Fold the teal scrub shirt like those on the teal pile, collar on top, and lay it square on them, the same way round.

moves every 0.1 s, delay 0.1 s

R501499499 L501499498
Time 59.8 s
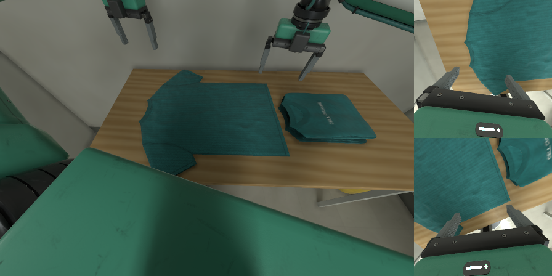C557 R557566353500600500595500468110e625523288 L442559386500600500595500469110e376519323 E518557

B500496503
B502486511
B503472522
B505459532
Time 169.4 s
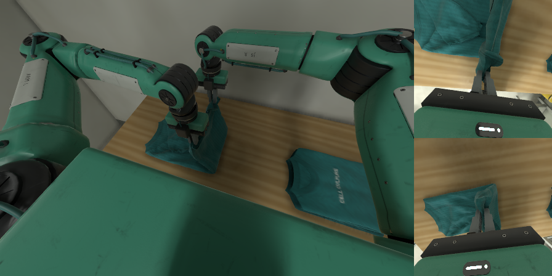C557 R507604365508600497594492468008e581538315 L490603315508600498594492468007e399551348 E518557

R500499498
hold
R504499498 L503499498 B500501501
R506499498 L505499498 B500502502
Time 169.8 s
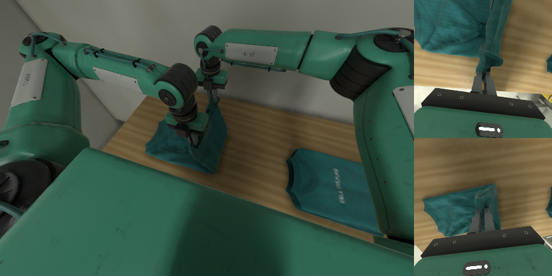C557 R506604365509600497594491468008e580538315 L489603315508600498594492468007e399551348 E518557

R508499497500501500500 L507499498500501499500 B500503504
R511499497 L509499498 B500505506
R514499496500502500500 L511499497500502500500 B500506508
R518499495500502500500e515498496 L514499496500502500500 B500508509
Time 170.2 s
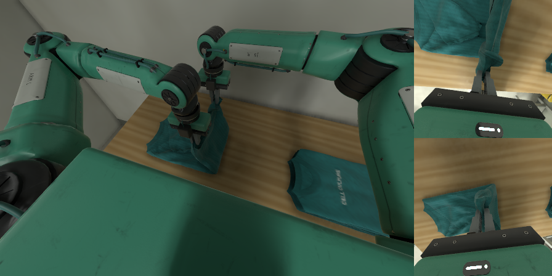C557 R509604364509600497594491467008e583538315 L492603315508600497594491467007e401551349 E518557

R521499494500502500500e518495494 L517499496500503500500 B500509511
R523498494500503500500e519497494 L519499496500503500500 B500510513
R524499493500503500500 L520499495500503500500 B499511514
R528499492500503500500 L522499494500503500500 B499512516
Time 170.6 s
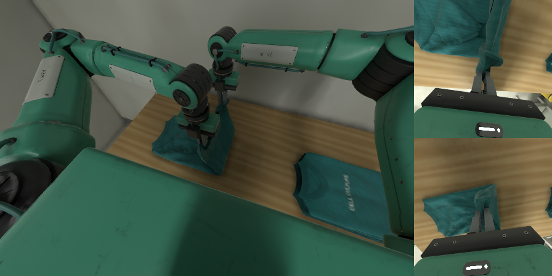C557 R516604363508600497593491464008e589536313 L497603314508600497593491464007e408550352 E518557

R531499491500503500500 L524499493500503500500 B500514517
R532499490500504500500 L526499493500503500500 B500514518
R533500490500504500500 L527500493500504500500 B500515518
R534499489500504499500 L528500492500504499500 B499516520
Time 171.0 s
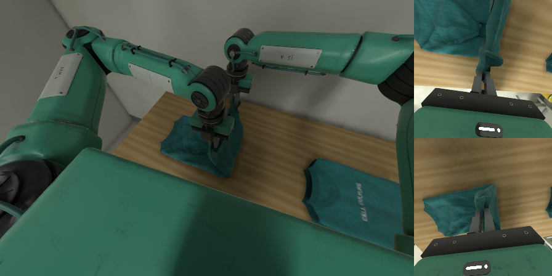C557 R528604360508600497591491460008e600536309 L507603312508600497591492460007e421550356 E518557

R536498487500504499500 L529499490501504499500e534496504 B500517521
R535498486500504500500 L528499490501504500500 B499517521
R536499486500504500500e529498481 L529499490500505500500 B500517521
R537500485500505500500e528497480 L530499489499505500500 B499517522
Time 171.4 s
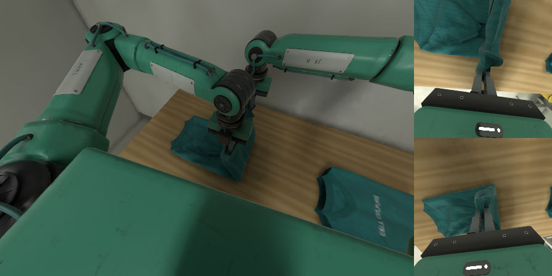C557 R542603355508600496589491455008e613535302 L518603309508600497589491455007e435549358 E518557

R537499485500505500500 L529499489500505500500 B500517522
R536499484499505500500 L528500488500504499500 B499517522
R535498484499504500500 L528499488500504499500 B500517522
R533499484500504499500 L528499488500504500500 B499517521
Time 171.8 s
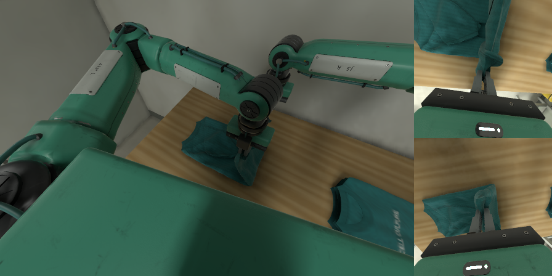C557 R560604349507600495585491448008e626535291 L532603304507600496585492448007e452549358 E518557

R533499483500504499500 L527499488500504500500 B500517521
R532499483500504500500 L525499488500504499500 B499516520
R530499484500504500500e520501476 L523499488500504499500 B500515519
R528499484500504500500e517499477 L523499488500504500500 B500515518
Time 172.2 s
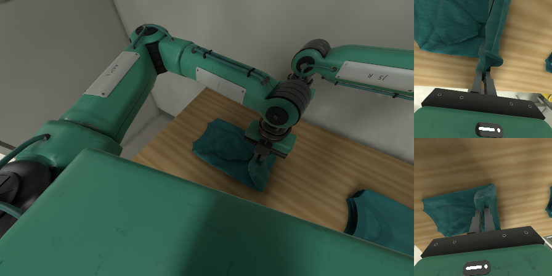C557 R574604342507600495582491443008e637536280 L544603299507600495582491443007e465549356 E518557

R526499485500503499500 L521499488500504500500 B500514517
R523499486500503499500 L519499490500503499500 B499513516
R521499487500503500500 L517499490500503499500 B499511515
R519499487500503500500 L515499490 B500510513
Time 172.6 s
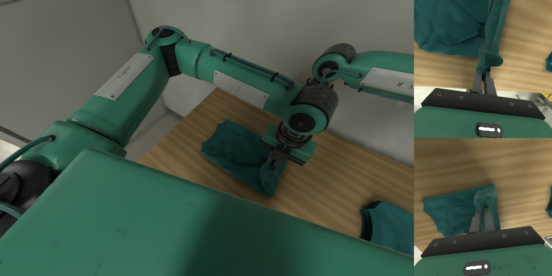C557 R585604336507600495579491439008e644535270 L553603295507600495579491439007e475549353 E518557

R517499488 L513499491500502500500 B500509511
R514499491499502500500 L511500493500502500500 B500508510
R510499492 L509499494500502500500 B500507509
R507499493500501499500 L506499495 B500505507
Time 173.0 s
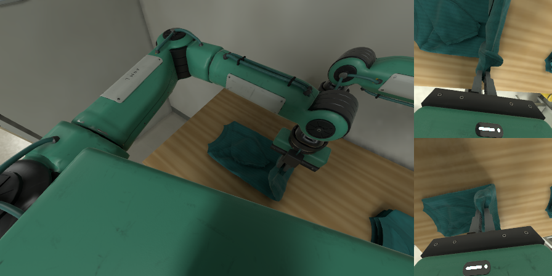C557 R593604332507600494577491436008e648537263 L559603292506600494577491437007e482550350 E518557

R506499495500501499500 L504499496501501499500 B500504504
R504499497 L502499497 B500502503
hold
R499499499
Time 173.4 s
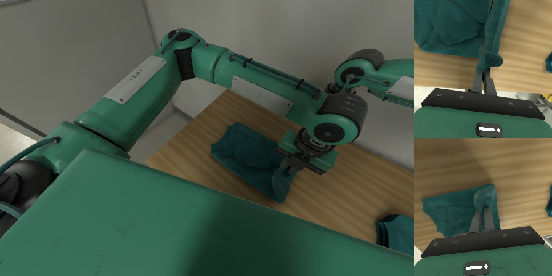C557 R596604330507600494576491435008e650537260 L562603290507600495576491435007e485549349 E518557

hold
hold
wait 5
R495503502499500499500 L495503502499500499500
R491507505498500497500 L491507505498500497500
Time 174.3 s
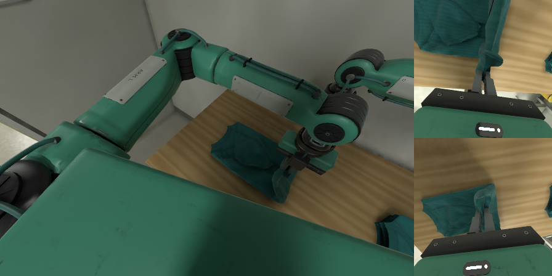C557 R596604330507600494576491435008e649537260 L562603290507600495576491435007e484549349 E518557

R488510508497500496500 L488510507497500496500
R486510509497500496500 L487511508496500496500
R486511509497500496500 L486513508496500496500
R485512508497500496500 L486513509496500496500
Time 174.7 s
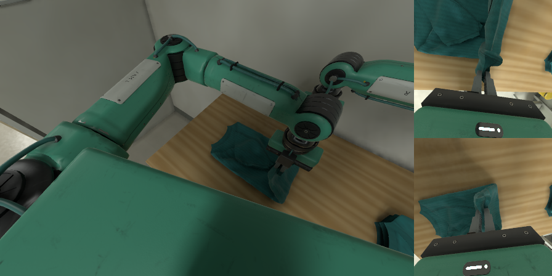C557 R592608333511599490575485436008e646538268 L558607293511599491575485436007e477554352 E518557

R484514509496500495500 L485514509496501495500
R483515511496500495500 L484515510496500495500
R483516512496500494500 L483517511496500495500
R482516512496500494500 L483517512495500495500
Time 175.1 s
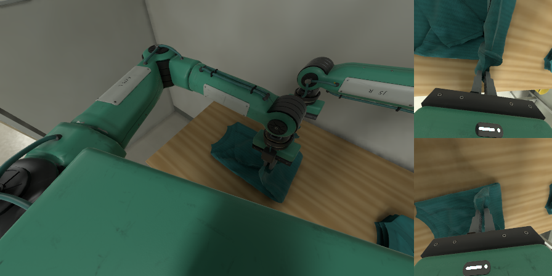C557 R586614337518597484574476437008e639539279 L552613297518597485574477437007e465562356 E518557

R482517512496500494500 L482518511495501494500
R482518512495500494500 L482518512495500494500
R482518513495500494500e470510529 L483519512495500494500
R482519513495500494500e468510528 L483519512495500494500
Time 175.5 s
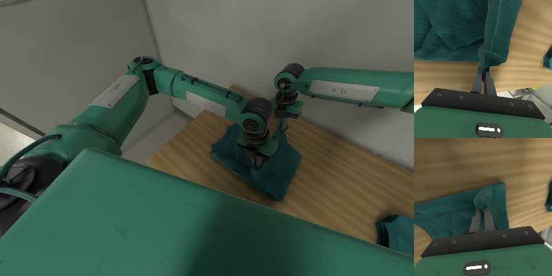C557 R580621342525595479571468438008e628543291 L546620302525595479571468438007e449571357 E518557

R482518513495500494500 L483519512495500494500
R483519512495500494500 L483519512494500494500
R483518512495500494500 L484518512495500494500
R484518511495500494500 L485518511495500494500e466515491
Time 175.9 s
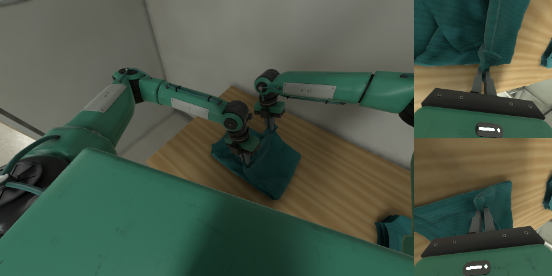C557 R573629348532590472568457441008e615548302 L539629307532590472568457441007e433579355 E518557

R485517511496500494500 L486517510495500494500e468512491
R486516511496500494500 L486517510496500494500
R487516510496499495500 L487517510496500495500
R488515509496499495500 L488516509496500495500
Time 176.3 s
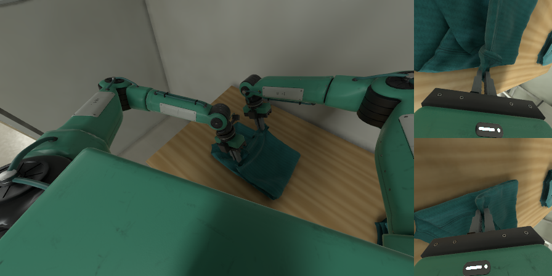C557 R566638354541584464563446444008e602554310 L532637313541584465563446445007e420585351 E518557

R489514508496500495500 L489514508496499496500
R489512507497500496500 L490512507497500496500
R491511507497500497500 L492511507497500496500
R493510506498500497500 L493509505497500497500
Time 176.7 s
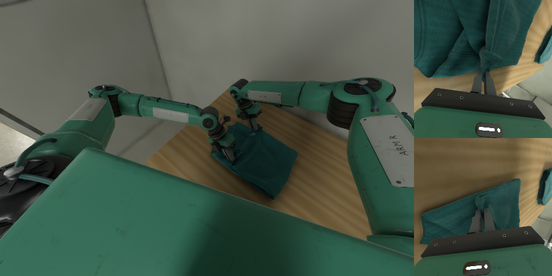C557 R561644358546579460559439448008e590561314 L528644317546579460560439448007e411589347 E518557

R496505503499500498500 L496506502
R499501500
hold
hold
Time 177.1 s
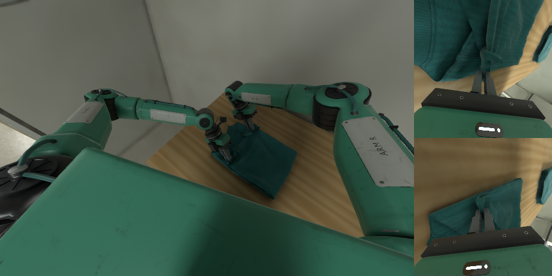C558 R559647359548577458558436450008e585565315 L526647319548577458558436450007e408591345 E518557

L500499499
hold
hold
hold
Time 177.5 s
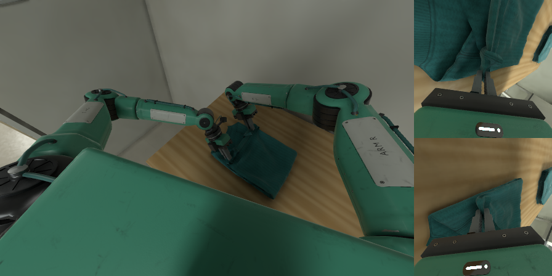C557 R559647359548577458558436449008e585565315 L526647319548577458558436450007e407591345 E518557

hold
R498500500 L499500500
R496502501 L496501501
R495503502 L494502503
R494503503 L494503504
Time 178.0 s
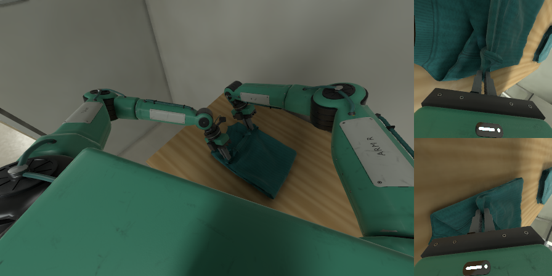C557 R558647360548577458558436449008e583565315 L525647319548577458558436450007e407591345 E518557

R493503504 L494503504
R493504504 L494503503
R495503503 L494502503
R496502502 L495501503
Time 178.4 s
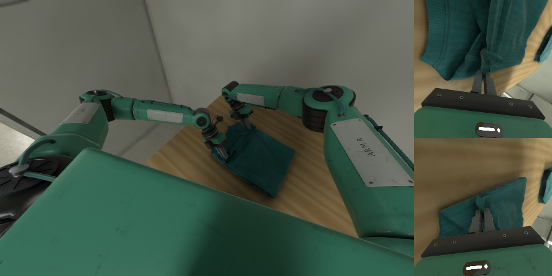C557 R555649362548577458558436449008e579567316 L522649321548577458558436450007e404591343 E518557

hold
R500500499 L500500499
hold
R500499499499500499500
hold
